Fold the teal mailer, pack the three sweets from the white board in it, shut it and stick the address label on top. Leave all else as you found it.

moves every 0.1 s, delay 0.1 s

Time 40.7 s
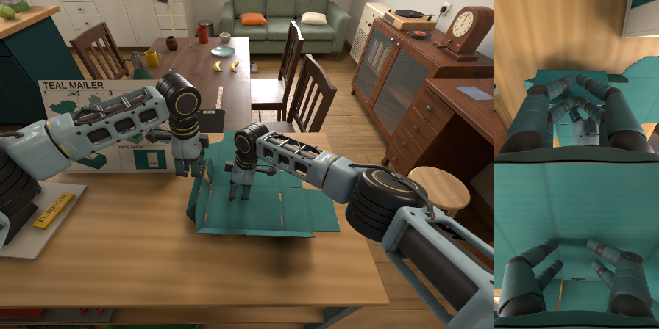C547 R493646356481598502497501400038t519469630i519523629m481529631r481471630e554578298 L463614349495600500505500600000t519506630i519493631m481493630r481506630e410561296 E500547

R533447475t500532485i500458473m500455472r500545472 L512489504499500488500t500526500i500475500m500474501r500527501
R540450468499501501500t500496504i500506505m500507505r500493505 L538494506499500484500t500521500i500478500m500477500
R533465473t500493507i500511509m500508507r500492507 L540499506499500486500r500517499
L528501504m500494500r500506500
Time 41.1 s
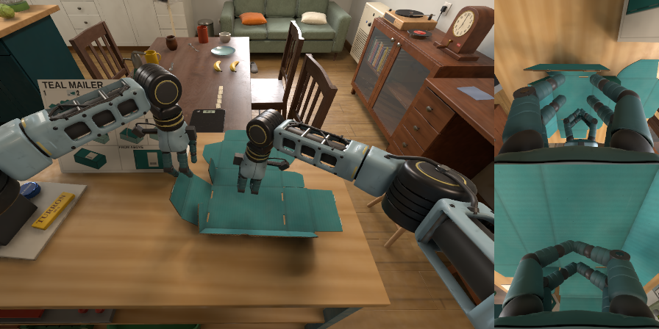C547 R501632350479598502496501400000t519491625i519502623m481506625r481495624e571573299 L462610350505600500505500600040t519529631i519473631m481472632r481528632e407560294 E500547

Rt500500502i500503504m500501503r500498503 Lt500501500i500498500m500499500r500501500
Rt500504500m500499501
Rt500513495i500482492m500482492r500518492
R501499498t500501500i500499500m500499500r500500501 L500500499
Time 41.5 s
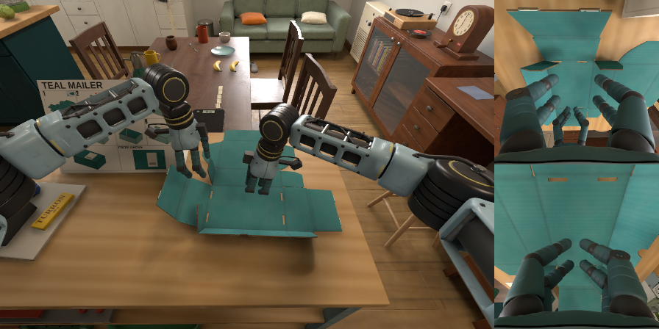C547 R505628346479598501496500400009t519486631i519512631m481512631r481488631e577572297 L468610351512599499505500600049t519533631i519467631m481467631r481534631e409562296 E500547

R501500498500501500500t500499501 Lt500499500i500501500m500501500r500499500
Rr500495502
Ri500504501 Lr500499500
hold
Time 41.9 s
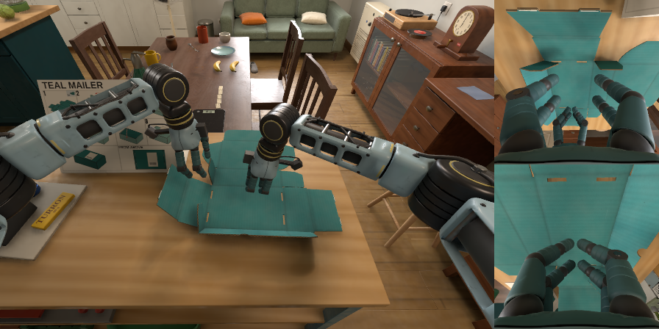C547 R506628345479598501495500400005t519489631i519510631m481510631r481489631e577572297 L468610351512599499505500600048t519532631i519468631m481467631r481533631e409562296 E500547

R500499498
R508495490500506500500 L514504501500500498500
R519490478500516500500 L532511505500500495500
R528489467500529500500 L549521511
R532492460499540499500 L558531515501500496500
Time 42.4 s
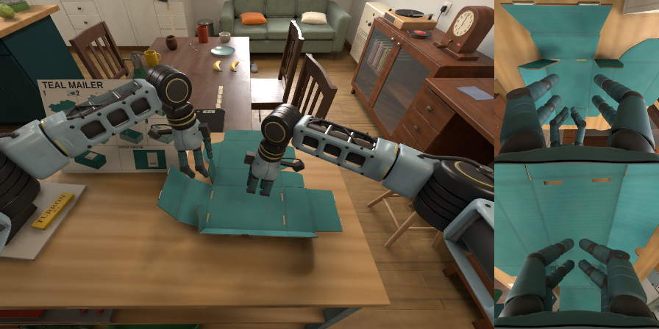C547 R507626343479598502490500401006t519489631i519511631m481510631r481489631e581572296 L472611352514599499505500600048t519532631i519468631m481467631r481533631e412563296 E500547

R531496456498547499500 L554542516
R529498455498551500500 L545553514501500497500
R528499455498553500500 L532561511501500497500
R527500455498554500500 L523564509501500496500
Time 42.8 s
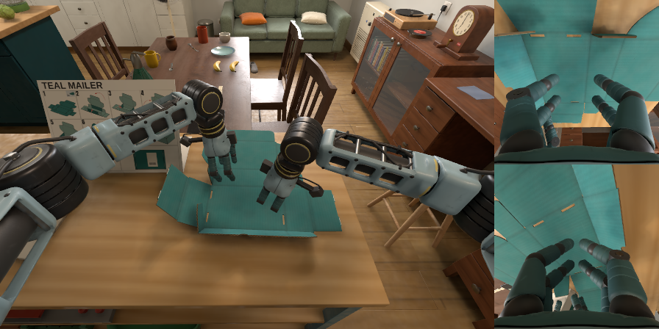C547 R516624331483598511448500415007t519489631i519511631m481510631r481489631e593572290 L487622357517598498505501600048t519532631i519468631m481467631r481533631e426568301 E500547

R528500455498554499500 L516560506
R528500455498554499500e521501482 L511553503
R528500456498553499500 L507541500
R528502456499552499500 L504529499
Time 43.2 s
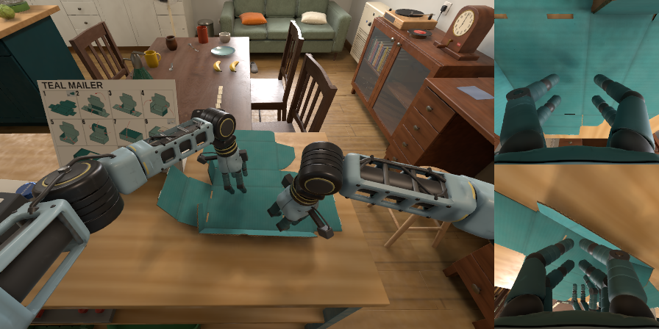C547 R526624316492598517407499463007t519489631i519511631m481511631r481489631e603574282 L494643360520598498505501600048t519532631i519468631m481467631r481533631e438577300 E500547

R527515459499540499500 L501517498
R527533465499526499500
R523549478
R517557491
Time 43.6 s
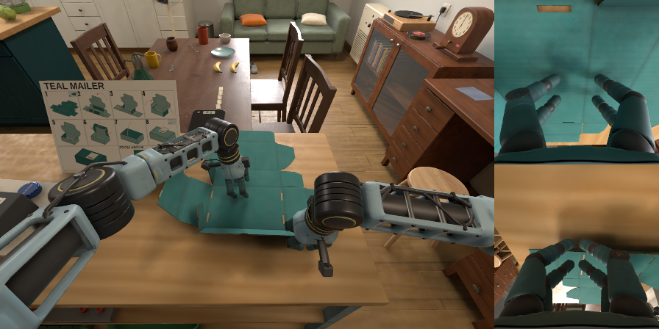C547 R535630306500598519400500503007t519489631i519511631m481511631r481489631e609577276 L495646361520598500505499600048t519533631i519469630m481467631r481533631e440578301 E500547

R509547499 Li500498502
L500512499
R501513502 Lt500499501
hold
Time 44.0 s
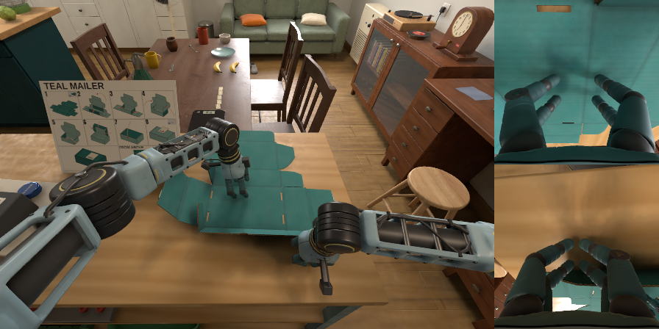C547 R538643304501598518400500506007t519489631i519511631m481511631r481489631e609580273 L495646361519598500505499600048t519532631i519469630m481467631r481533631e440578301 E500547

hold
Li500498502
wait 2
Li500498503
R500501502
hold
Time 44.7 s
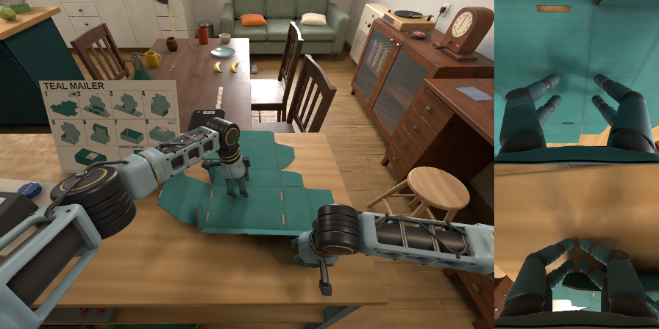C547 R538644304501598518400500506007t519489631i519511631m481511631r481489631e610580273 L495646361519598499505500600047t519532631i519469631m481467631r481533631e440578301 E500547

hold
Li500497502
Lt500498501
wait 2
R502502516 Li500497502
R505503530500498500500 Lt499499500
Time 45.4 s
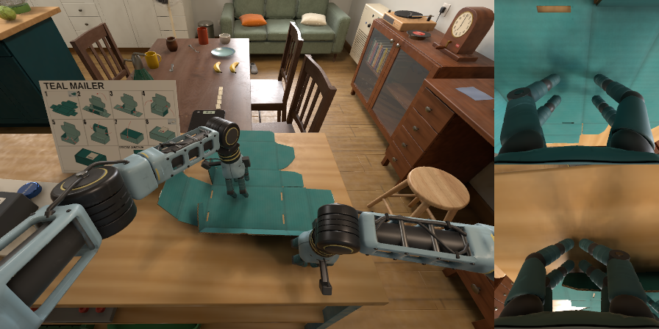C547 R538644305501598518400500506007t519489631i519511631m481511631r481489631e610580273 L495646361519598499505500600047t519532632i519469631m481467631r481533631e441578301 E500547

R507504541500494500500 Li500496502
R508503543500487500500
R508502539499474500500
R508501534499462500500
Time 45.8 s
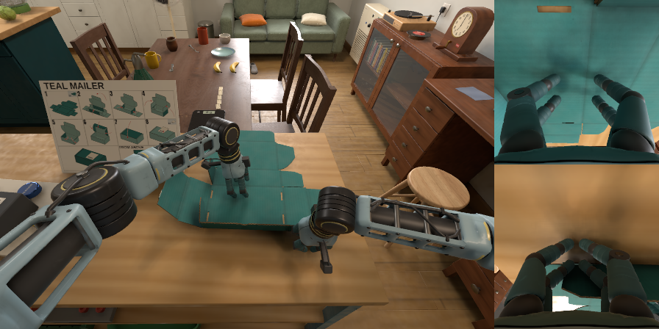C547 R540645316500598517400500498007t519489631i519511631m481511631r481489631e609579274 L495646361519598499505500600047t518532631i519469631m481467631r481533631e441578301 E500547

R506499530499453500500e501487506
R503499529500449499500m500501500
R500498528500447499500 Lt500498500i500495501
R496496527500447499500
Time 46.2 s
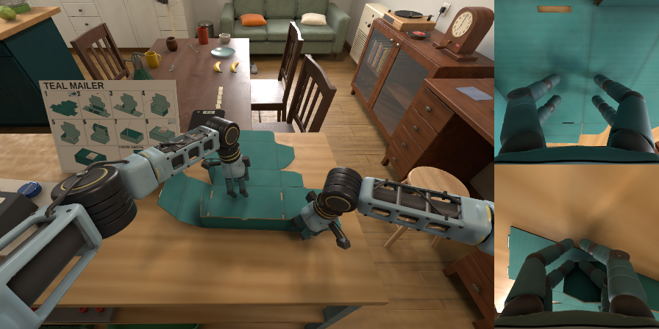C547 R542645325492599514413500452007t519489631i519511631m481511631r481489631e609576276 L495646361519598499505500600047t518532631i519469631m481467631r481533631e441577301 E500547

R491492523499447499500
R487488518499447499500
R483485513500447499500
R479485510500451498500m500499500 Li500496502
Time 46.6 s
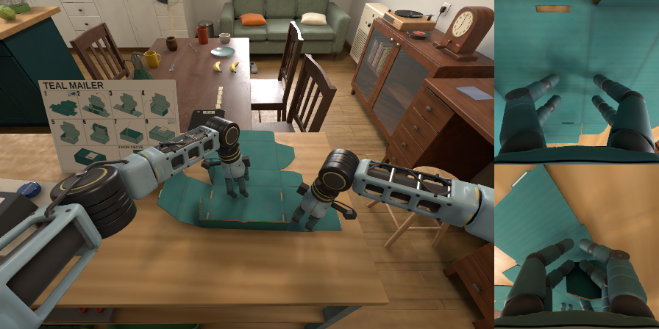C547 R539643331487599507452500412007t519489631i519511631m481512631r481489631e605574280 L495646361519598499505500600047t518531631i519468631m481467631r481533631e440577301 E500547

R471487504499462496500 Lt500500501
R462492499499476493500e467496527
R456499492499488491500
R454506487500495491500
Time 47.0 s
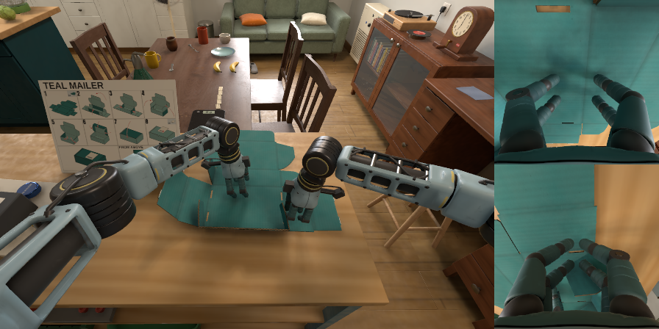C547 R531639332490599501490500401007t519489631i519511631m481511631r481489631e599573287 L495646361519598499505500600047t519532631i519468631m481467631r481533631e440577301 E500547

R457512484500499492500m500499501
R463513485500500494500m500500501
R484503491500500497500
R507488499500500502500
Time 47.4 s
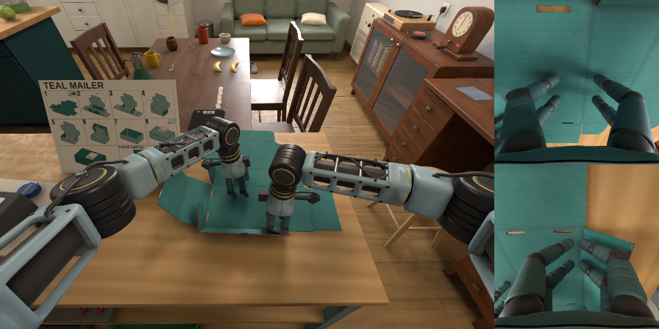C547 R518642328498600501492500400007t519489631i519511631m481510631r481489631e588574294 L495646361519598499505500600047t519532631i519468631m481467631r481533631e440578301 E500547

R531473501500500506500
R545462500500500509500m500501500
R543453499500500508500m500502500 Lt500500501
R536449504501500506500t500505500i500496500m500494500r500504500
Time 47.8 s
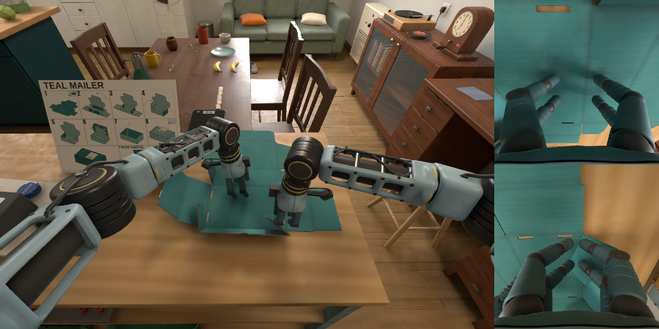C547 R526634328493600501492501400007t519489631i519511631m481510632r481489631e594572291 L495646361519598499505500600047t519532631i519468631m481467631r481533631e440578301 E500547

R532464520503500500500 Lt500501501
R533485539506499495500t500505500i500496500r500504500
R535505553509498491500t500504500i500496500r500505500e496492505
R537514560511498489500t500504499i500495498m500493497r500506498 Li500495503
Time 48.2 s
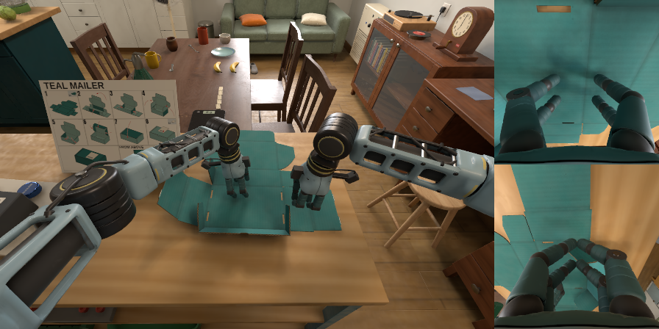C547 R538624336493600506493506400000t519494631i519508631m481506632r481492631e602567286 L495646361519598500505499600047t519532631i519468631m481467631r481533631e440578301 E500547

R537519561513498488500t500514493i500479489m500478487r500521489
R536522560514499488500t500518490i500473484m500472482r500527484 Lt500501500
R531528555516499491500t500511494i500483491m500482490r500518491 Li500495502
R524533550517499494500t500504498i500493497m500493496r500507497
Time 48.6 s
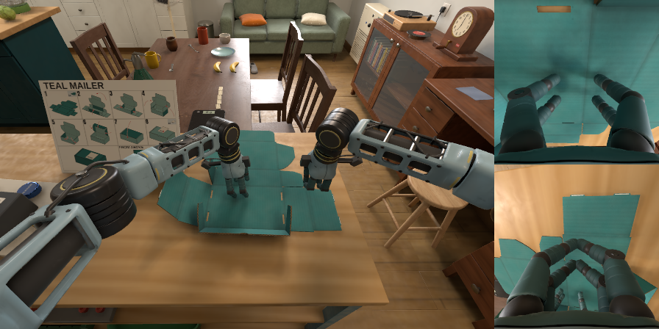C547 R548630352503598517496517402000t519496631i519506631m481504631r481494631e600566288 L495646361519598499505500600047t519532631i519469632m481467631r481533631e441577301 E500547

R518537543517499497500t500501499i500497498m500496497r500503498
R513538536516499498500
R507536524512499499500i500497498r500503498
R502533514m500495498
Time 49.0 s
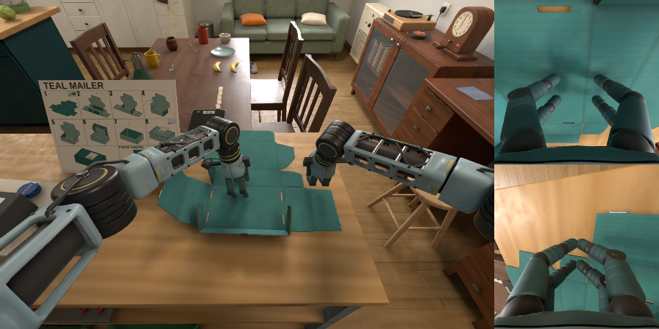C547 R554640366507594533497533406000t519494631i519507631m481505631r481493631e597570289 L495646361519598498505501600047t519532631i519469631m481467631r481533631e441577301 E500547

R499524506m500496498
Li500494502
Rt500502499 Li500494501
R499503500
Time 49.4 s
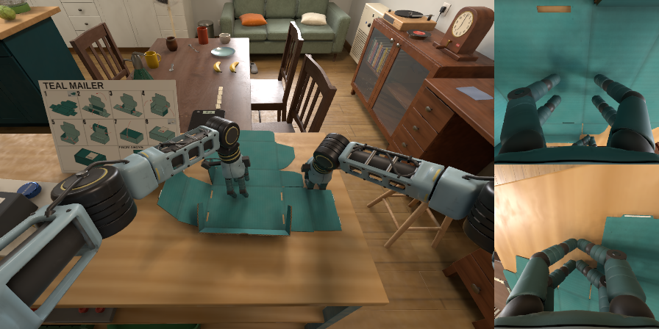C547 R555647368507593537498537407000t519495631i519507630m481505630r481492631e595574289 L495646361519598498505501600047t519532631i519469631m481467631r481533631e441577301 E500547

Li500493501
Rr500504498 Lt500500501
hold
R496502501r500504498
R493502500m500498499
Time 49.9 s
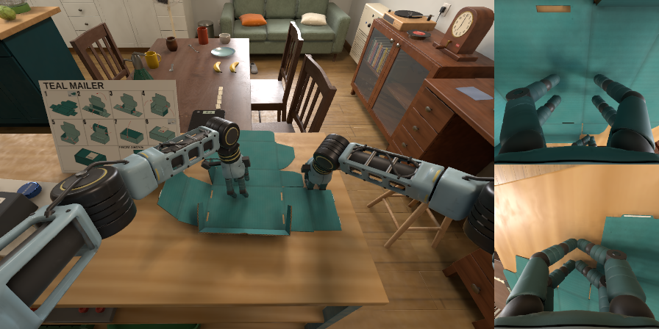C547 R554647368507593537498537407000t519494631i519507630m481504630r481492631e595574289 L495646361519598499505500600047t519532631i519468631m481467631r481533631e440578301 E500547

R491502500r500504498
R490502500
R492501500t500501499r500504498
hold
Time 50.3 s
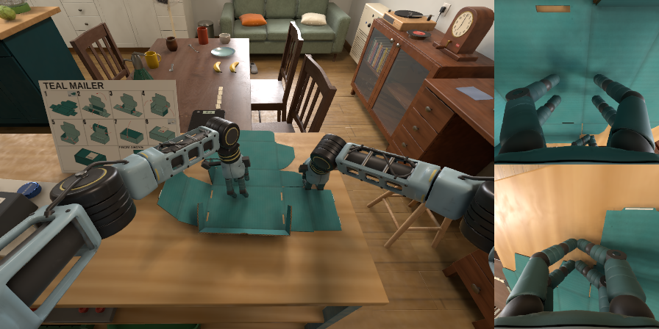C547 R553647368507593537498537407000t519494631i519507630m481504629r481491631e594575290 L495646361519598499505500600047t519532631i519468631m481467631r481533631e440578301 E500547

R493495500r500504498 Li500494502
R492488500
R488478500
R483470500m500499499r500503499
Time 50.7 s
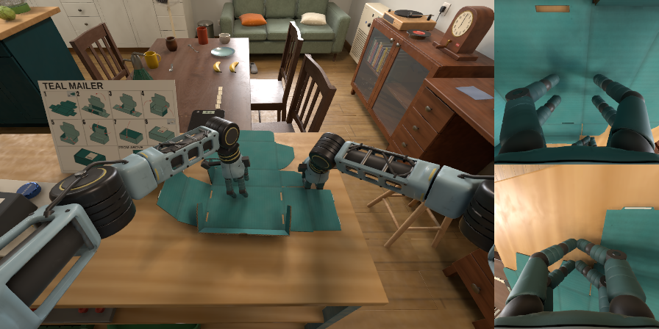C547 R552646368507593537498537407000t519494630i519507630m481504630r481491630e593574290 L494646361518598499505500600047t519531631i519467631m481467631r481533631e440577301 E500547

R475466501
R466467501 Lt499502501
R458474502t500502499e480490514
R453484503e475492515 Lt499501500
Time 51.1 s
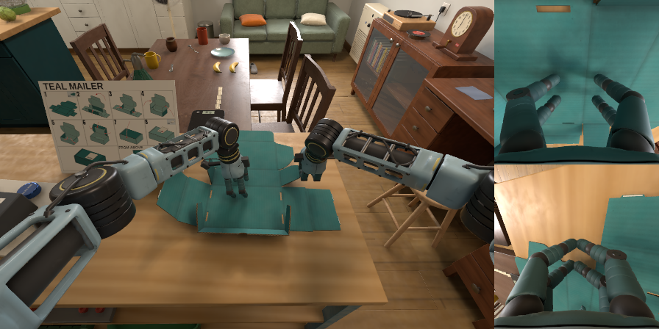C547 R546635368507592537498538407000t519494630i519507630m481501627r481490631e592571292 L494646361518598500505499600047t519532631i519469631m481467631r481533631e439578301 E500547

R452497504m500503502r500505498 Li500493502
R453510503r500505498
R457523503 Li500491503
R463534503m500504503
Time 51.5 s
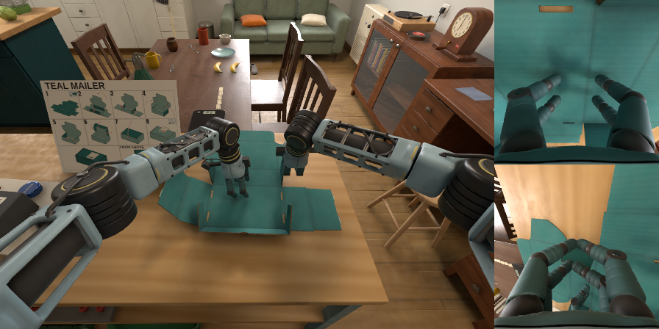C547 R531631369505592538498539408000t519494630i519507630m481500626r481488630e583569298 L495646361519598499505500600047t518534631i519470631m481467631r481533631e441578302 E500547

R472544503r500505499 Lt500498501
R482548503 Lt500497500i500489502
R484534502 Li500489502
R490520499t500500501i500499501m500506503r500498501
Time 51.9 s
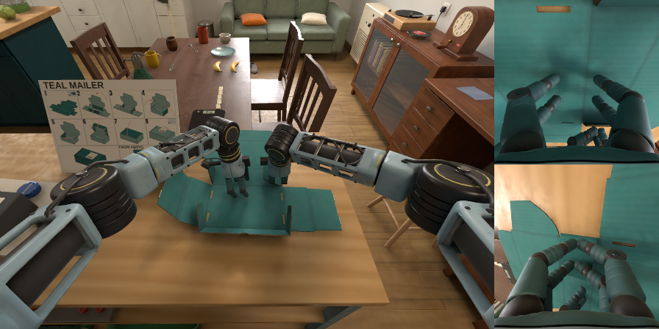C547 R523644369507593537498537407000t519494630i519507630m481504629r481490630e574575298 L495645361519598498505501600047t518531631i519467631m481467631r481533631e441577300 E500547

R495499497r500499501
R499480494 L500512497t500501501
R504462486496500500500m500504502r500501500 L500506497e494500500
R510451477491500500500i500498500m500501501r500503500 L499499496t501501501
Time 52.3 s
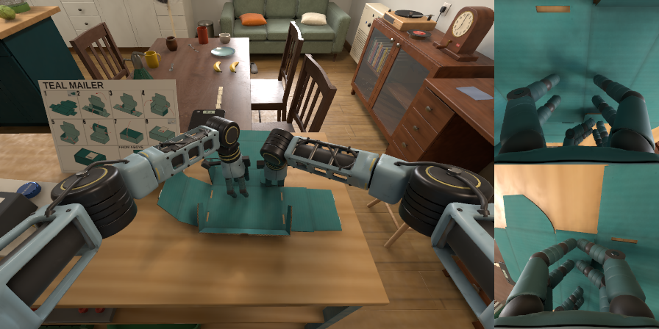C547 R522642368507593537498537407000t519493631i519507631m481507630r481489631e574575298 L495645361519598498505501600047t518531631i519468631m481467631r481533631e441577301 E500547

R520451467484501501500t500502500m500499501r500503500 L498491492
R531457460480501501500t500506497i500490495m500493496r500508496 L498485487i500491501
R544471458477501501500t499519489i500472482m500475484r500525484 L503484476501500500500
R556485459477501500500t499522486i500467476m500470478r500530478 L509489465501500502500i500504499
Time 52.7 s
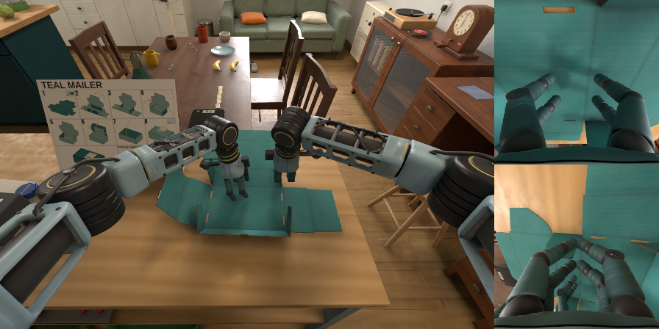C547 R530627355506598520497521402000t519495630i519506631m481505629r481494630e585567295 L495642357520598499505500600056t519532632i519460633m481467631r481533631e434576299 E500547

R564498466480501500500t500515491i500476485m500480487r500520487 L517501456500499505500t499500499i500507498
R569507472484501500500t500508496i500486492m500490494r500511494e539498477 L522511455500499506500
R572515479489501500500t500501499i500496497m500500499r500500499e539500473 L520520466i500505499
R572521484t500500499i500498498m500502500r500499500e538501470 L515523480
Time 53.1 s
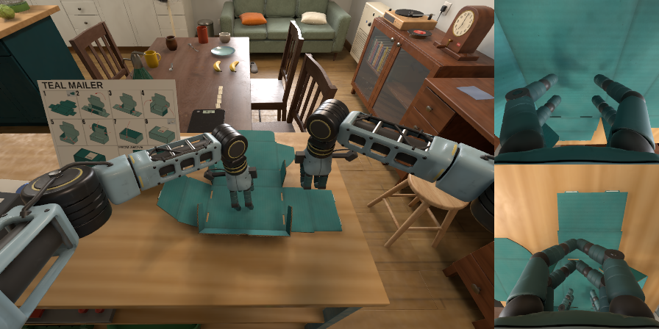C547 R547627347505600504496504400000t519495630i519506631m481505629r481494629e595567290 L499643346515599500504499600050t518532631i519466631m481467631r481533631e431577299 E500547

R569526488497500500500t500500499r500499500e533503471 L508519491
R563530491
R552536494m500499500 Li500499501
R541539498 Li500500501m500503499r500497499
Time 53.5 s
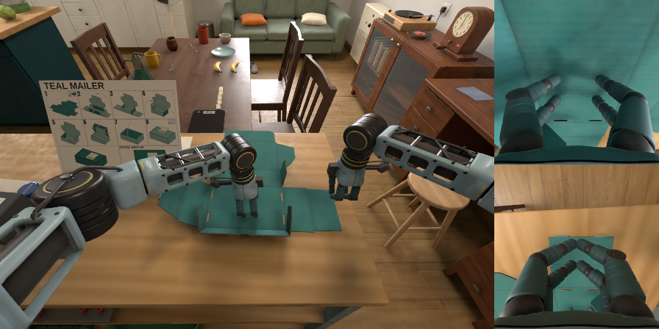C547 R568635344505600500496501400000t519493630i519506630m481507629r481492629e606568282 L502646344513599500504499600048t518534631i519470630m481467631r481533631e434579300 E500547

R525539499r500501500 Lt500493500i500508500m500511498r500489498
R511534500 Lt500487499i500517498m500519496r500481496
R503523500m500498500 Lt500485498i500520496m500520495r500480495
R500513500 Lt500487498i500514498m500509498r500491498
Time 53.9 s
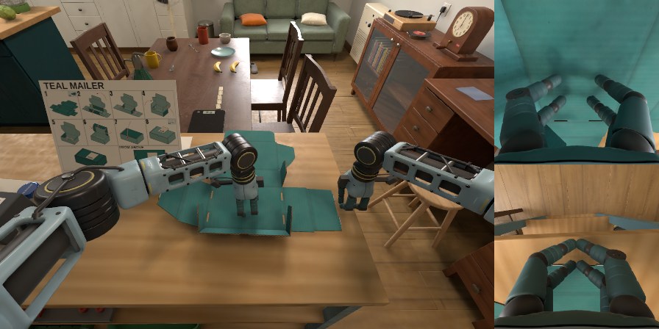C547 R576647343505600500496500400000t519493630i519506630m481507630r481492630e608571279 L502646344512599500504499600042t518531630i519473629m481480629r481520629e434578300 E500547

Rr500502500 L500510498t500494500i500504500m500497501r500502501
Lt500498501i500493502m500491503r500509503
Rr500502500 Lt500500502i500490503m500490503r500510503
Lt500501501i500489503m500491502r500509502
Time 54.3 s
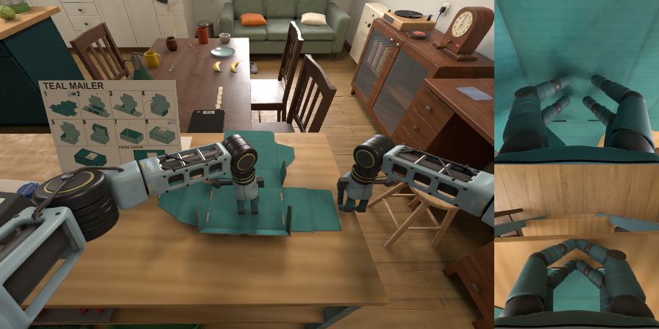C547 R576648343504600500496501400000t519493630i519506630m481506630r481493630e608572279 L502647344513599502504497600029t519528630i519483628m481479630r481521630e434579300 E500547

R499504500 Lt500501501i500489503m500493501r500507501
R496504500m500498500 Lt500501501i500488503m500494500r500506500
R492503500 Lm500496500
R489503499m500497500 Lt500502501i500488503r500503500
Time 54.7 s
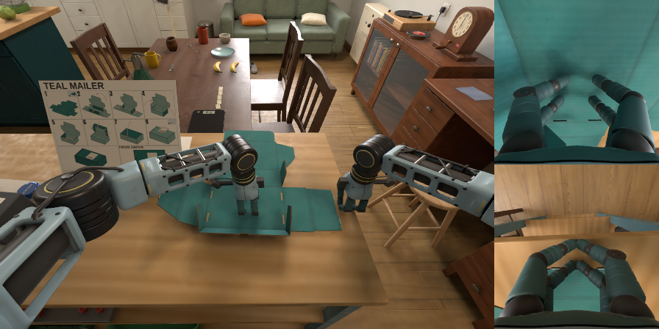C547 R575648344505600500496501400000t519493630i519506630m481506629r481493630e608572279 L502647344513599502504497600031t519529630i519482628m481472630r481528630e433579300 E500547

R487502499t500502500 Lm500498500
R490502499 Li500488503
R493501499 Lr500501500
R494496500m500499499
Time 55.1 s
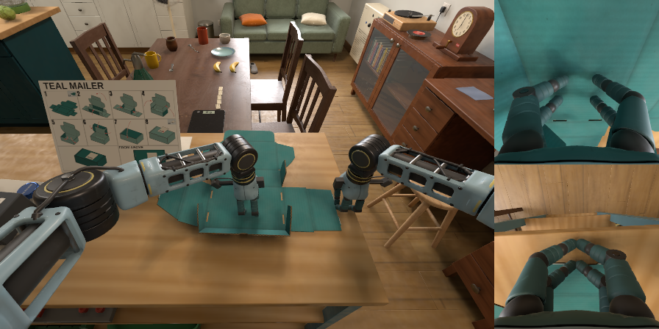C547 R573648343505600500496501400000t519493630i519507630m481505630r481493630e607572280 L502647344513599502504498600032t519529630i519481628m481470630r481529631e433579300 E500547

R493488500
R489478500r500502499
R485468500
R479461500
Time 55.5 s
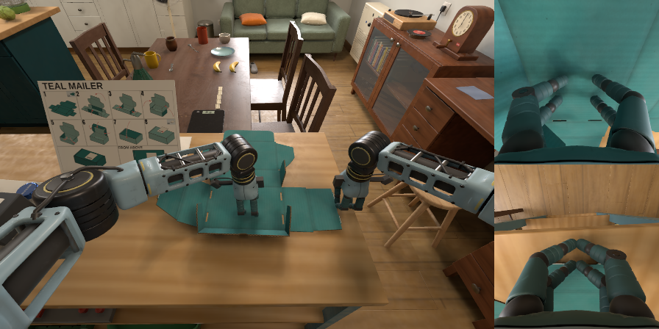C547 R572643343506600500495501400000t519493630i519507630m481506629r481492630e606571279 L502647344512599502504498600032t519529629i519480628m481470630r481530631e432578300 E500547

R473457500
R468456501e494485510
R465457501
R463459501
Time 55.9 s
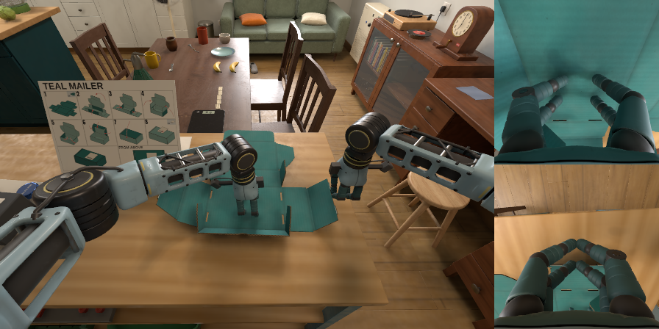C547 R565631343505600501495501400000t519493630i519507630m481506629r481492630e606568281 L502647344513599502504498600032t519529629i519480628m481470630r481530631e433579300 E500547

R460462501
R456467501
R452471501
R450478501i500496499r500503499
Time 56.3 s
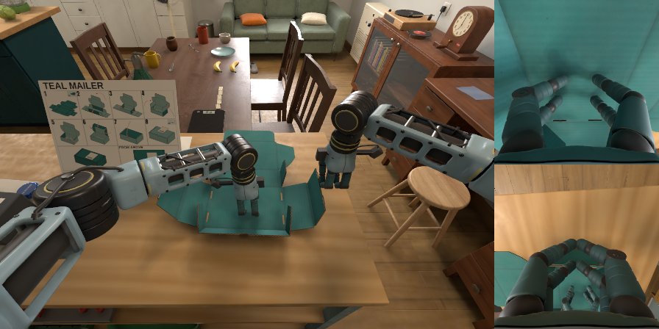C547 R554620344505600500496501400000t519493630i519507630m481506629r481492630e602564286 L502646344513599502504498600032t519529629i519480628m481470630r481530631e433578300 E500547

R448485501m500498500
R446493502
R445499502e462499521
R446506502m500497499e461501519
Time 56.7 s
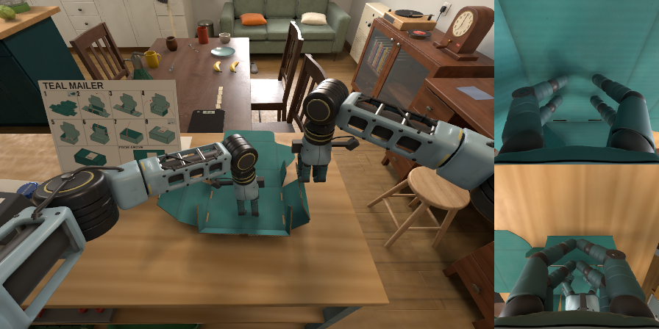C547 R538615344505600500496500400000t519493630i519506631m481506630r481492630e593563293 L502646344513599502504498600032t519529629i519480628m481470630r481530631e433578300 E500547

R451511501e463503516
R472508501
R496501500
R520492499
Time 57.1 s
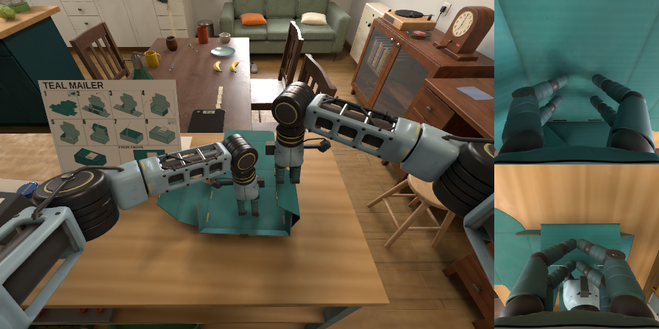C547 R525617345506600500496500400000t519493630i519506631m481506630r481492630e583563298 L503646343513599502504498600032t519529629i519480628m481470630r481530631e434578300 E500547

R537486498
R545483498
R547484499500502500500
R538487504503509503500
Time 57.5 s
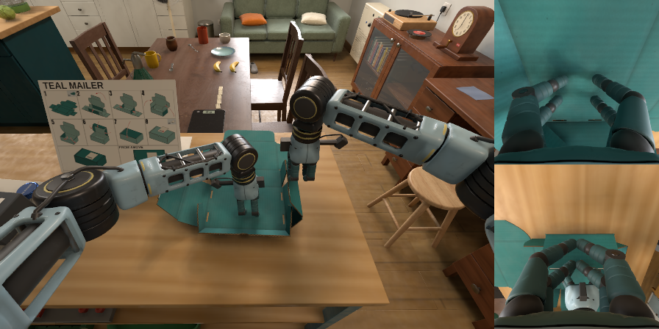C547 R537613344505600500496501400000t519493630i519506631m481506630r481492630e591562294 L502646343513599502504498600032t519529629i519480628m481470630r481530631e433578300 E500547

R526490509507518507500
R509495516512529511500
R497498521516537515500e516505488
R489501524518543517500e511507491
